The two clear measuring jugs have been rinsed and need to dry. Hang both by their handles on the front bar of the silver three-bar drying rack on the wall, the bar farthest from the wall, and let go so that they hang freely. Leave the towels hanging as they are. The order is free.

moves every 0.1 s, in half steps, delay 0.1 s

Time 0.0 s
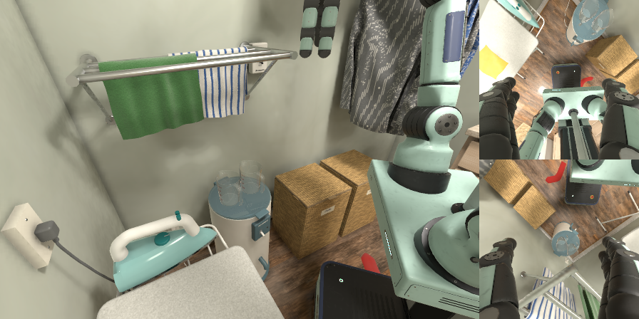C532 R574509468500600500467500406152t500408677i515590678m485590678e650482450 L539509372500600500533500594152t500592677i515409678m485409678e588480311

hold
L498508504500502500500
L491520511502504502500
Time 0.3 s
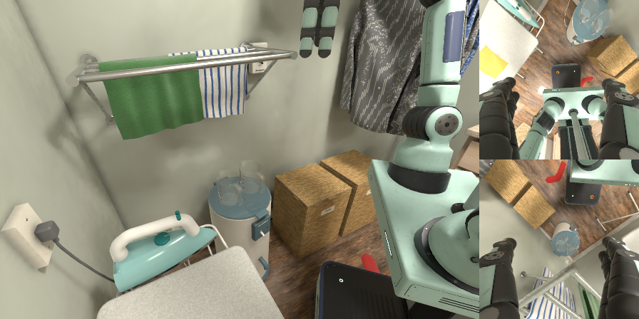C532 R574509468500600500467500406152t500408677i515590678m485590678e650482450 L538509372500600500533500594152t500592677i515409678m485409678e588480311

L481542522504508502500
L472564535505512505500
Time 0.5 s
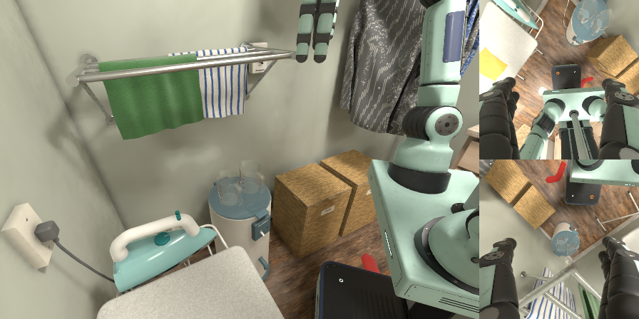C532 R574509468500600500467500406152t500408677i515590678m485590678e650482451 L537512374499600501535500594152t500592677i515409678m485409678e588480311

L462582546507518505500
L455594553509522507500
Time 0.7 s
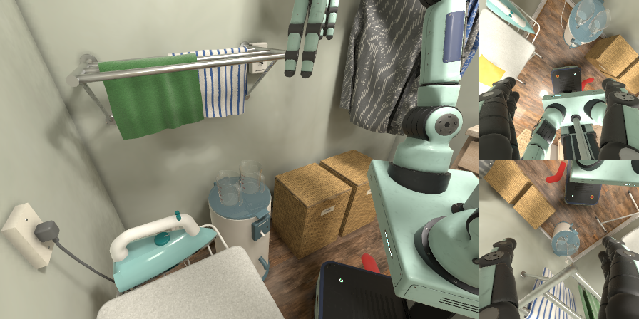C532 R574509468500600500467500406152t500408677i515590678m485590678e650482450 L534520378498600502540499591152t500592677i515409678m485409678e587481311

L453602555511526509500
L451606556513528510500
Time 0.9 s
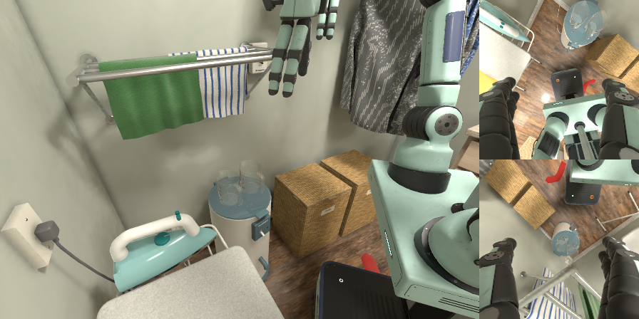C532 R574509468500600500467500406152t500408677i515590678m485590678e650482451 L529531384496600505548497587152t500592677i515409678m485409678e585481312

L448608558515530510500
L446612560517532512500
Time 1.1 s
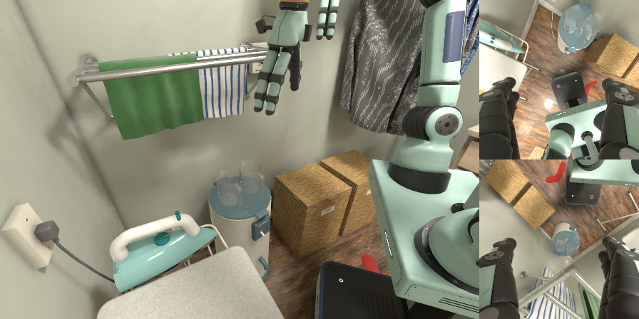C532 R574509468500600500467500406152t500408677i515590678m485590678e650482451 L523542390494599510558495582152t500592677i515409678m485409678e582482313

L446614560517534512500
L446612560519536512500
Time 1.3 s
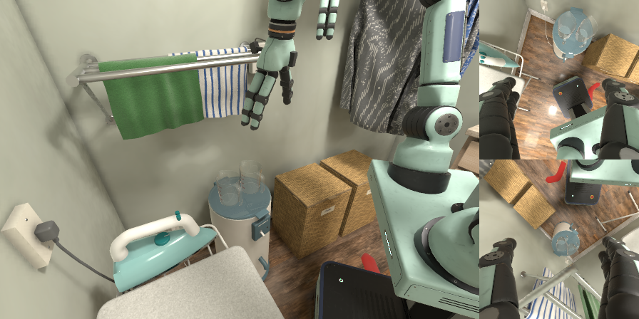C532 R574509468500600500467500406152t500408677i515590678m485590678e650482450 L518554397492598516567494574152t500592677i515409678m485409678e579484315

L444612560519536512500
L445610558517536512500
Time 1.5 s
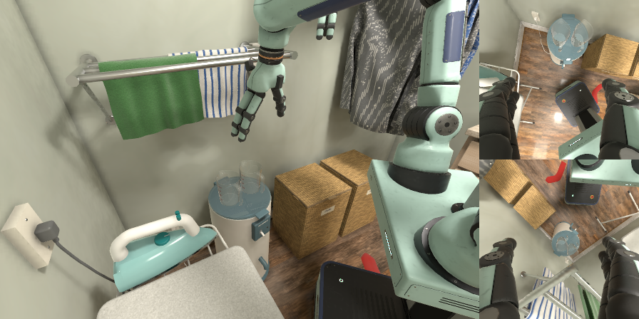C532 R574509468500600500467500406152t500408677i515590678m485590678e650482450 L512566404491597522577493564152t500592677i515409678m485409678e574486318

L445610556517536512500
L445612558517534512500
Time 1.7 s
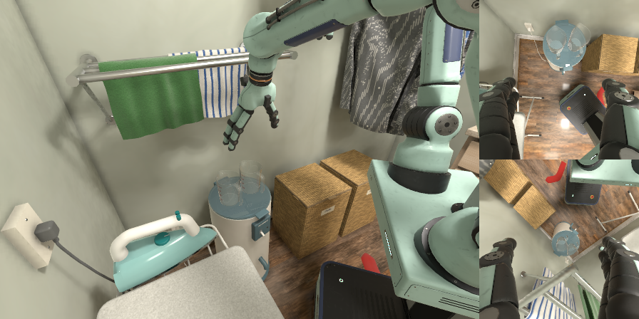C532 R574509468500600500467500406152t500408677i515590678m485590678e650482450 L506578410491595529585493552152t500592677i515409678m485409678e567490321

L444614560517534512500
L444614560517532512500
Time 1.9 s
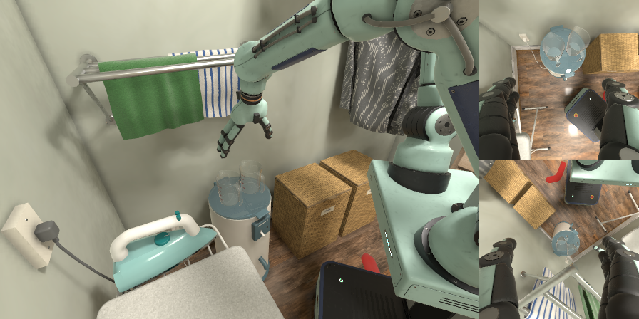C532 R574509468500600500467500406152t500408677i515590678m485590678e650482450 L500590417491593535591493541152t500592677i515409678m485409678e560495324

L444614560515530512500
L446612560513528510500e416594526
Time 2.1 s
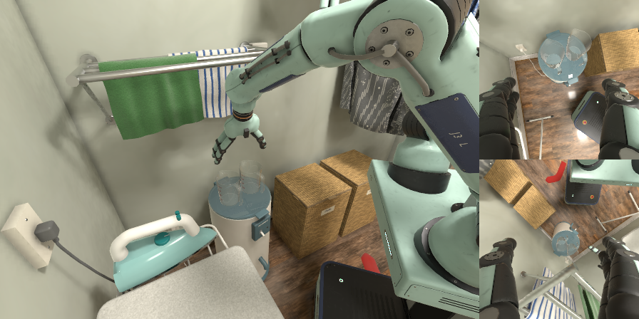C532 R574509468500600500467500406152t500408677i515590678m485590678e650482450 L495602423492591540595495530152t500592677i515409678m485409678e551503328

L450612560513526510500
L452616561511520507500
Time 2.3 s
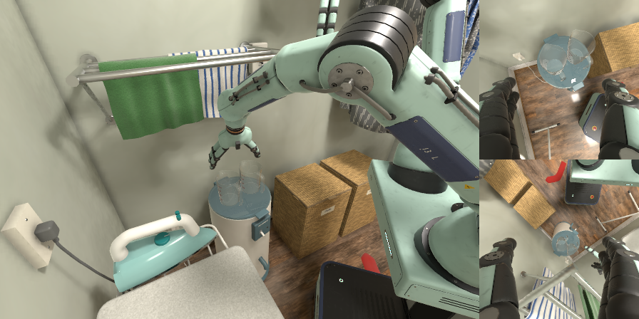C532 R574509468500600500467500406152t500408677i515590678m485590678e650482450 L489614430494589544598497520152t500592677i515409678m485409678e542513332

L458612559509514507500
L467600554505508505500
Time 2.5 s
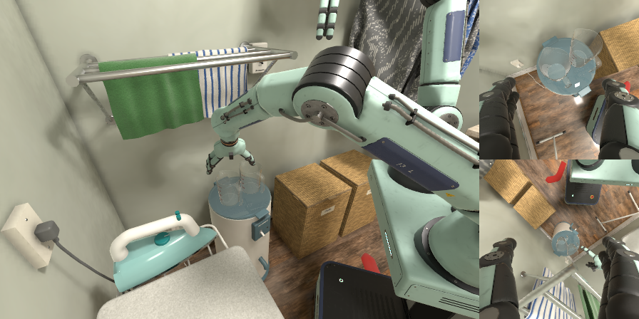C532 R574509468500600500467500406152t500408677i515590678m485590678e650482450 L484626436496588548599498513152t500592677i515409678m485409678e535524336

L476578543503504504500
L484554530
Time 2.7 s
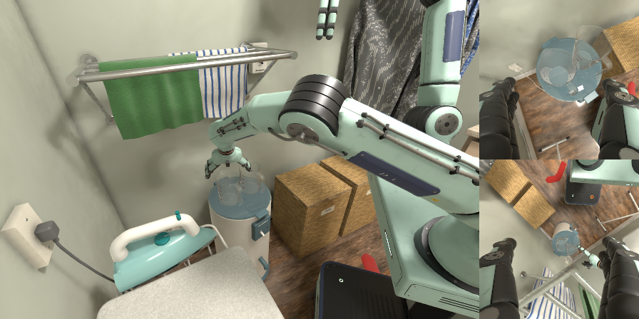C532 R574509468500600500467500406152t500408677i515590678m485590678e650482450 L481636442496587549599499510152t500592677i515409678m485409678e531535341

L492530517
L497512508
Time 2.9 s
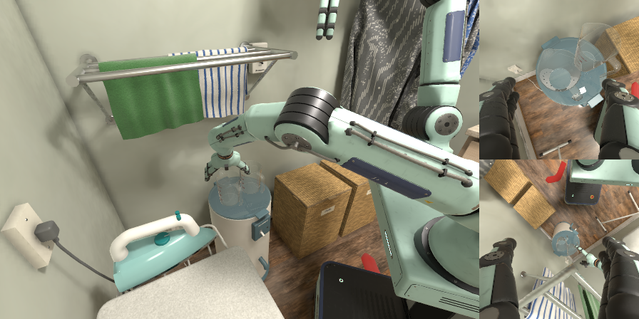C532 R574509468500600500467500406152t500408677i515590678m485590678e650482450 L480641445496587549600500510152t500592677i515409678m485409678e529541345

L500504502
hold
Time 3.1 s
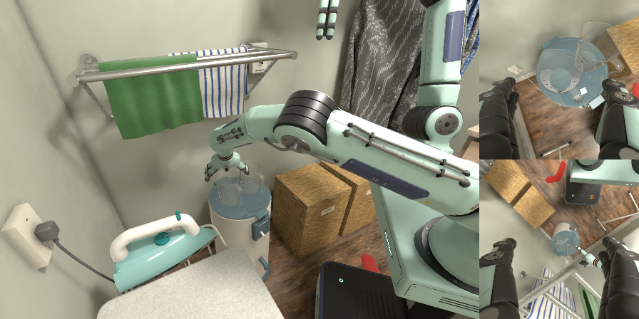C532 R574509468500600500467500406152t500408677i515590678m485590678e650482451 L480642445495587549600500510152t500592677i515409678m485409678e529542346

hold
L496532520500502500500t500497500i500503500m500503500
L491564541t500493500i500507500m500507500
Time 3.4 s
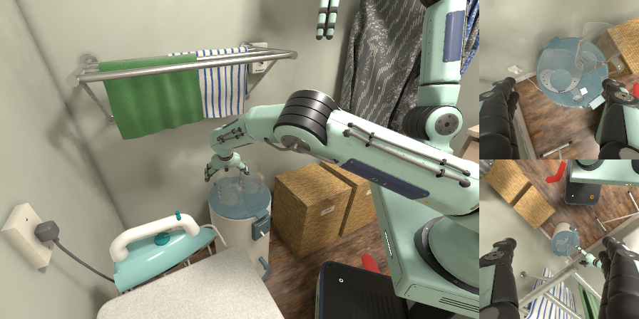C532 R574509468500600500467500406152t500408677i515590678m485590678e650482450 L480642445495587550600500510152t500592677i515409678m485409678e529542346

L494578548502502500500t500491500i500509500m500509500
L495568542t500490500i500510500m500510500
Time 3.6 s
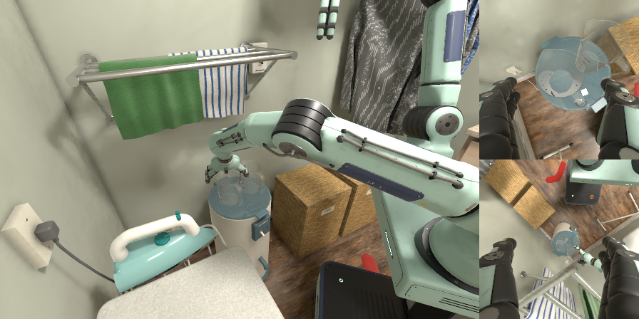C532 R574509468500600500467500406152t500408677i515590678m485590678e650482450 L479649449496587549600500509152t500588677i515413678m485413678e529549350

L498554532t500491500i500510500m500510500
L499544526t500492500i500510500m500510500
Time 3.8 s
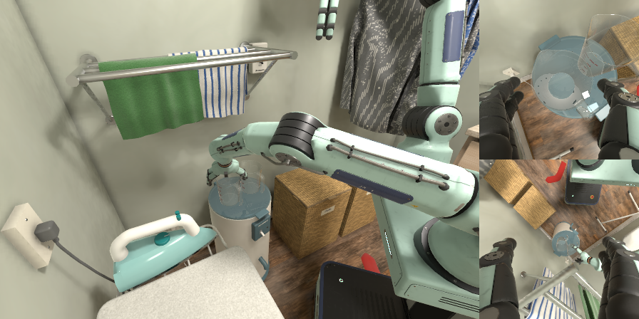C532 R574509468500600500467500406152t500408677i515590678m485590678e650482451 L479656454496587550600500508140t500582677i515420678m485420678e529557354

L498532520t500494500i500510500m500510500
L499522512t500494500i500511500m500511500
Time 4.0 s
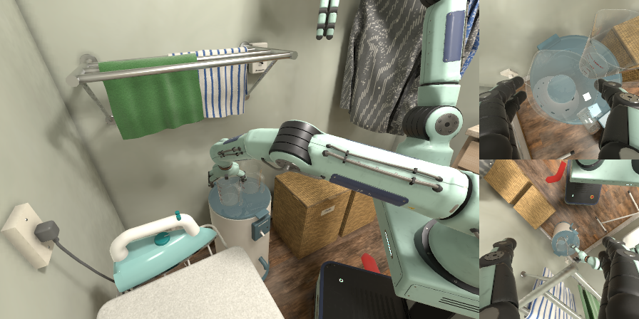C532 R574509468500600500467500406152t500408677i515590678m485590678e650482451 L478661457496586550600500508127t500576677i515426678m485426678e529562358

L500510504t500494500i500511500m500511500
Lt500498500i500511500m500511500
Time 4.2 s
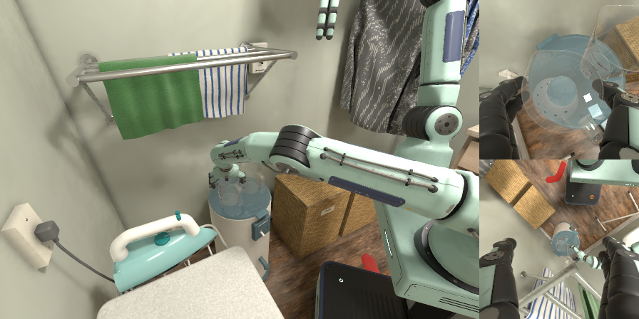C532 R574509468500600500467500406152t500408677i515590678m485590678e650482451 L478664458496586550600500508118t500573677i515433678m485433678e530565359

Li500501500m500501500
Lt500491502i500504501m500505501
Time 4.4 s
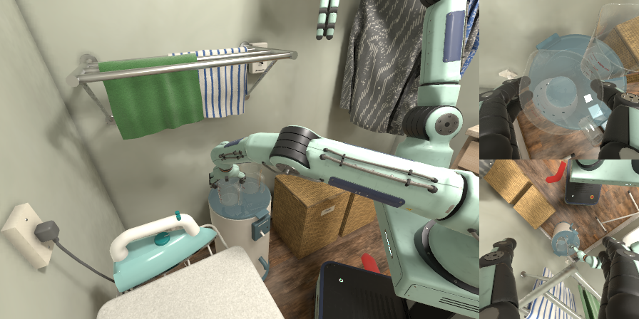C532 R574509468500600500467500406152t500408677i515590678m485590678e650482451 L478664458496586550600500508110t500572677i515439678m485438678e530565359

Lt500480502i500510501m500511501
Lt500479501i500513500m500514500
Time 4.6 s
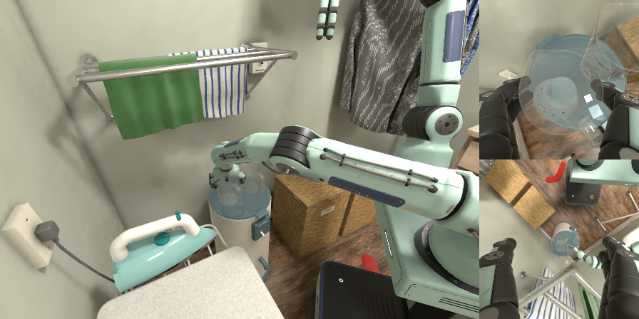C532 R574509468500600500467500406152t500408677i515590678m485590678e650482450 L478664458495586550600500508109t500570678i515438679m485437679e530565359

Lt500477500i500521499m500522499
hold
Lt500479500
hold
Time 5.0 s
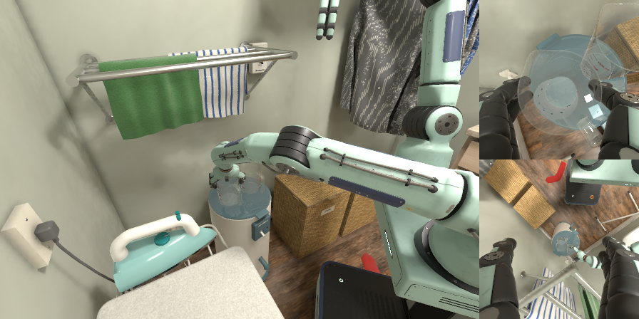C532 R574509468500600500467500406152t500408677i515590678m485590678e650482450 L478664458495586550600500508106t500567677i515438679m485438678e530565359

L500498500
L502492496
L503480490
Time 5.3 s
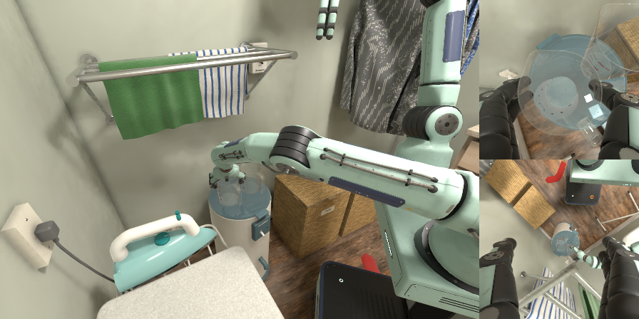C532 R574509468500600500467500406152t500408677i515590678m485590678e650482450 L478664458495586550600500508106t500567677i515438679m485438678e530565359

L509456475498506502500
L515434460495512505500
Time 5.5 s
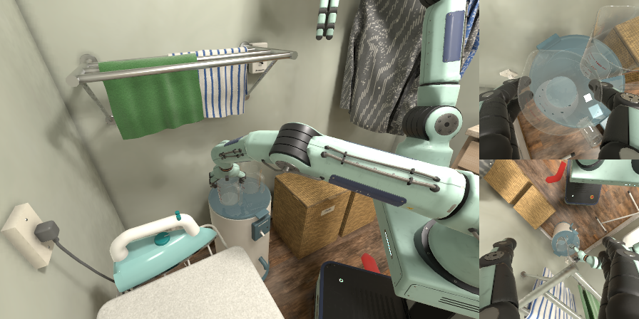C532 R574509468500600500467500406152t500408677i515590678m485590678e650482451 L479661457496586550600501508106t500567677i515438679m485438678e529563358

L523410442492526513500
L529396429488542519500e506396436
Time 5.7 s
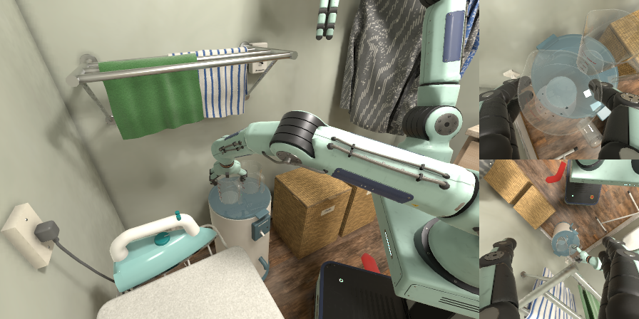C532 R574509468500600500467500406152t500408677i515590678m485590678e650482451 L481654452495587549600504502106t500567677i515439679m485438678e529555354

L531392427483556524500e514402439
L531398429478564528500e521412448
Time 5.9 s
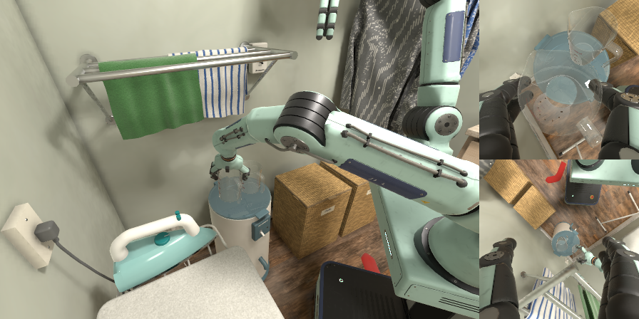C532 R574509468500600500467500406152t500408677i515590678m485590678e650482451 L484642444496589546598512485106t500567677i515439679m485438678e530543347

L530404435478566530500e527416457
L528408439478566530500
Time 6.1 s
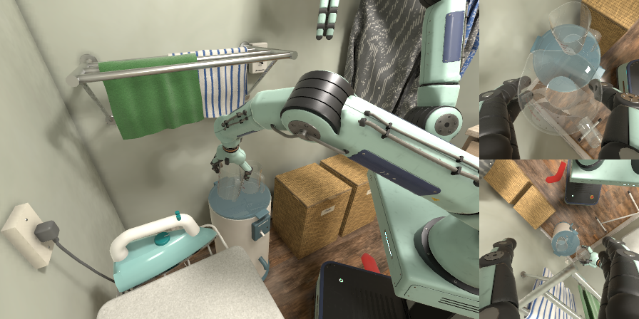C532 R574509468500600500467500406152t500408677i515590678m485590678e650482450 L487632436496592540590521461106t500567677i515439679m485438678e532533341

L525410445478568530500
L523412448478568530500
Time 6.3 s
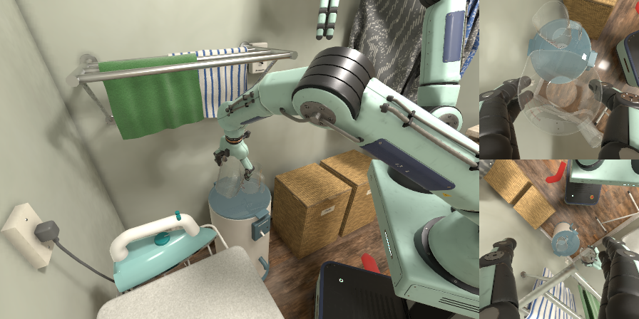C532 R574509468500600500467500406152t500408677i515590678m485590678e650482451 L490622430494594535575527439106t500567677i515439679m485438678e535524337

L520416452478568530500
L520416454478568530500
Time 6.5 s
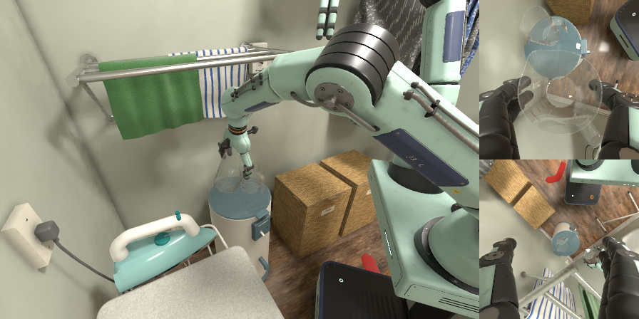C532 R574509468500600500467500406152t500408677i515590678m485590678e650482451 L492613424491595530554530421106t500567677i515439679m485438678e539517333

L520414456478568532500
L520414456478566532500
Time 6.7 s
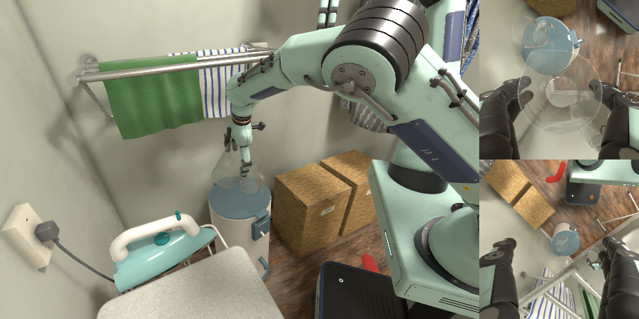C532 R574509468500600500467500406152t500408677i515590678m485590678e650482451 L494605419487596525529528408106t500567677i515439679m485438678e543511329

L517416458478566532500
L515416460478566530500
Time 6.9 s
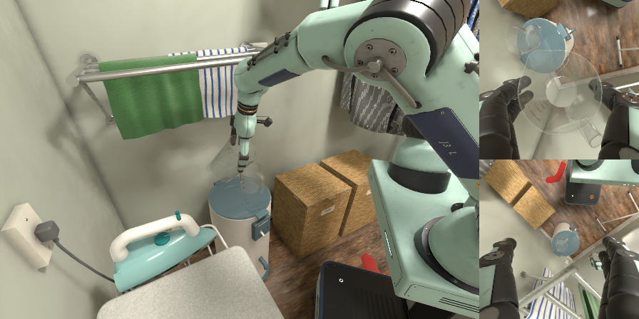C532 R574509468500600500467500406152t500408677i515590678m485590678e650482451 L496596414481596522503523403106t500567677i515439679m485438678e548505325

L515414462478566530500
L515410462480566532500
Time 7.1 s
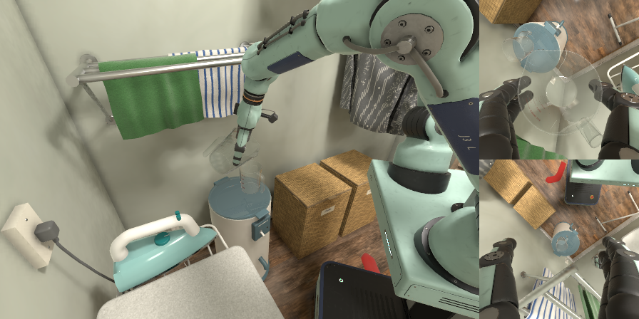C532 R574509468500600500467500406152t500408677i515590678m485590678e650482451 L497587410476595520476514404106t500567677i515439679m485438678e553500321

L515408464480566532500
L511406461480566532500
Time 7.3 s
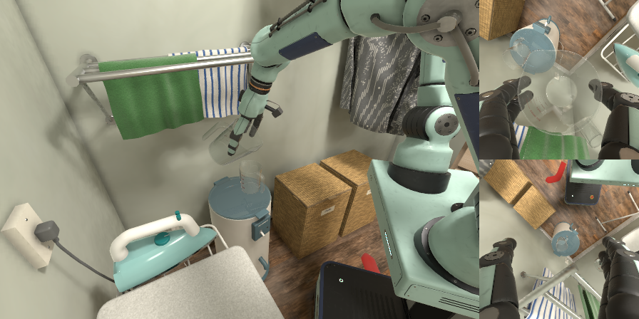C532 R574509468500600500467500406152t500408677i515590678m485590678e650482451 L499577406469593521452504412106t500567677i515439679m485438678e558495316

L509402463480566532500
L508400465480564530500
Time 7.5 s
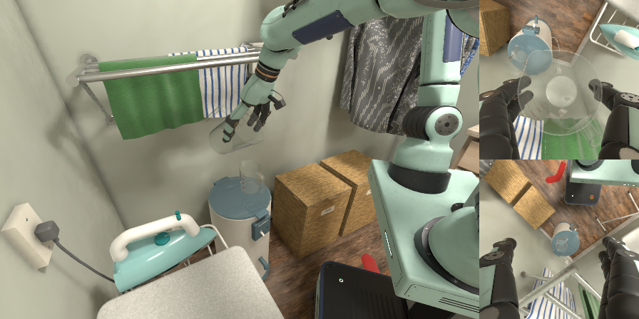C532 R574509468500600500467500406152t500408677i515590678m485590678e650482451 L499567402464590522432491427106t500567677i515439679m485438678e564491310

L508396469480560528500
L505392472482558528500
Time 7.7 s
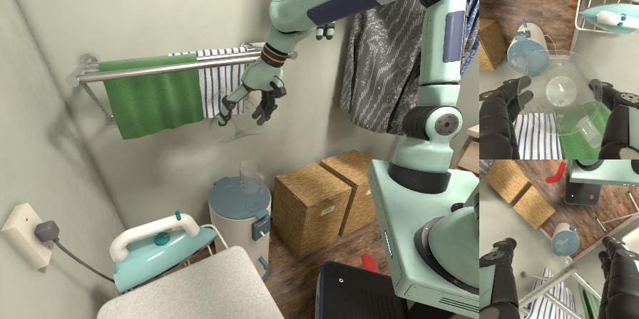C532 R574509468500600500467500406152t500408677i515590678m485590678e650482451 L500556398459588525419478446106t500567677i515439679m485438678e570488305

L501382476485554526500
L498374482485548522500
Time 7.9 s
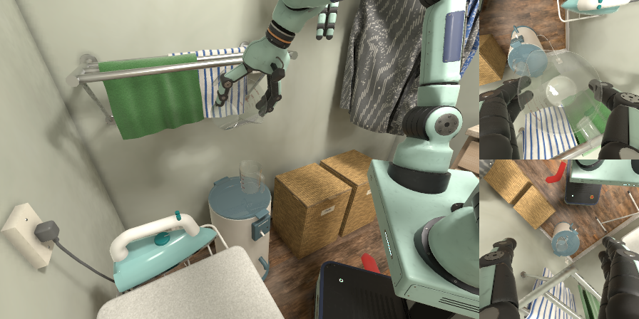C532 R574509468500600500467500406152t500408677i515590678m485590678e650482451 L500544396456585529412466466106t500567677i515439679m485438678e575486300

L493382495490534517500
L489404507495518509500
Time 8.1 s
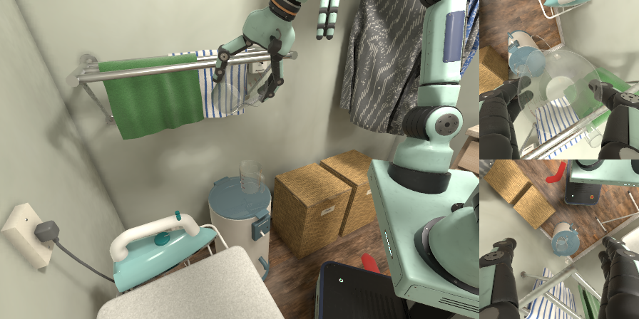C532 R574509468500600500467500406152t500408677i515590678m485590678e650482451 L500531394455583532411458483106t500567677i515439679m485438678e579485298

L489436511498508504500
L491464511
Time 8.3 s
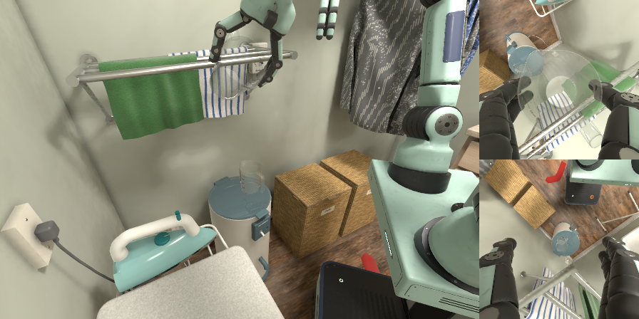C532 R574509468500600500467500406152t500408677i515590678m485590678e650482450 L499521395455583533411456488106t500567677i515439679m485438678e578485299

L495484505e487506506
hold
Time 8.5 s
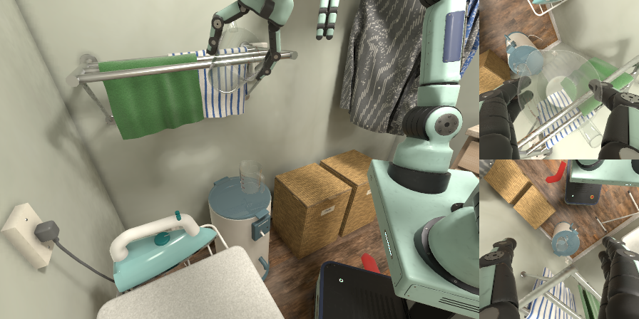C532 R574509468500600500467500406152t500408677i515590678m485590678e650482450 L498519396455583533411456489106t500567677i515439679m485438678e577485301

hold
L500500500
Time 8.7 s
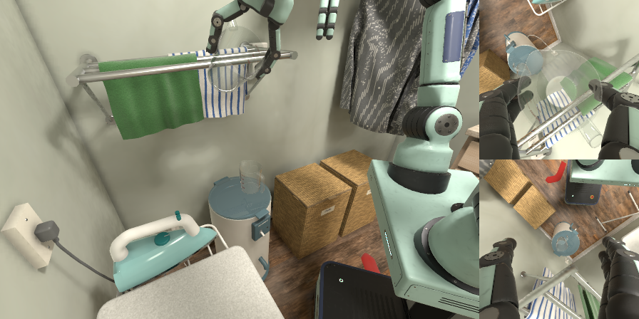C532 R574509468500600500467500406152t500408677i515590678m485590678e650482450 L498518396455583533411456489106t500567677i515439679m485438678e576486301

hold
L498504504
L493510509
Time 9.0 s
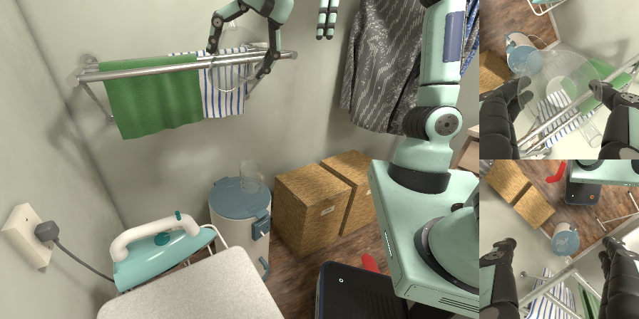C532 R574509468500600500467500406152t500408677i515590678m485590678e650482450 L498518396454583533411456488106t500567677i515439679m485438678e576486301

L488518517502502500500
L485526526
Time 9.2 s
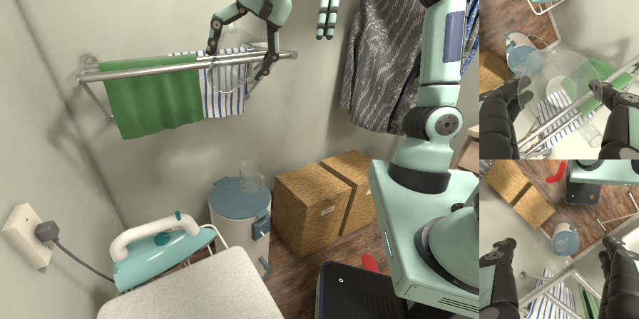C532 R574509468500600500467500406152t500408677i515590678m485590678e650482450 L497520397455583533411456489106t500567677i515439679m485438678e575486302

L482530532502502498500
L479532540
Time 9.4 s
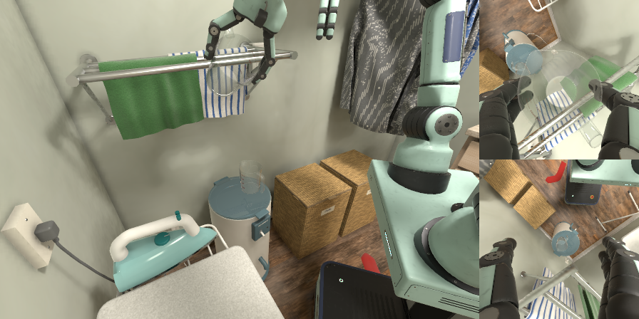C532 R574509468500600500467500406152t500408677i515590678m485590678e650482450 L495523401455583534411456489106t500567677i515439679m485438678e573487303

L479530542
L481530542
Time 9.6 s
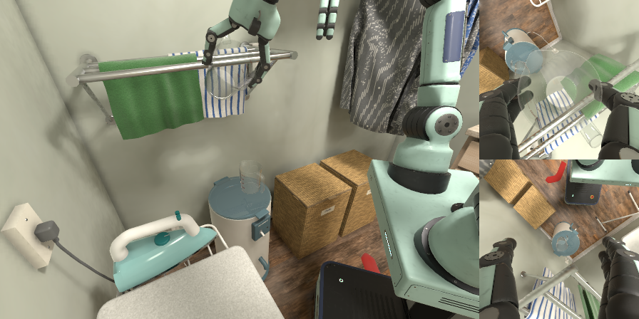C532 R574509468500600500467500406152t500408677i515590678m485590678e650482450 L493527405456583534410457489106t500567677i515439679m485438678e569488306

L481530542
L479530542
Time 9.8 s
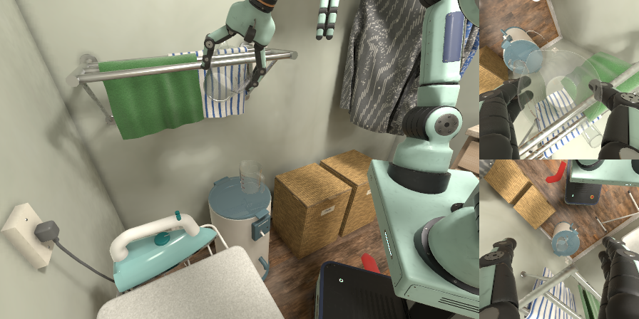C532 R574509468500600500467500406152t500408677i515590678m485590678e650482450 L491530410456583535410457489106t500567677i515439679m485438678e566490309

L480534544
L478536544
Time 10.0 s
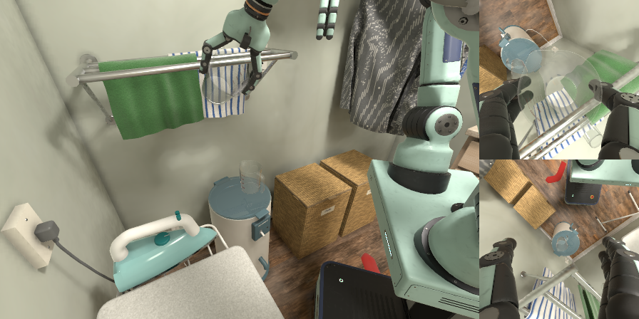C532 R574509468500600500467500406152t500408677i515590678m485590678e650482450 L489533414456583534410457489106t500567677i515439679m485438678e563492313

L478536544
L481534540
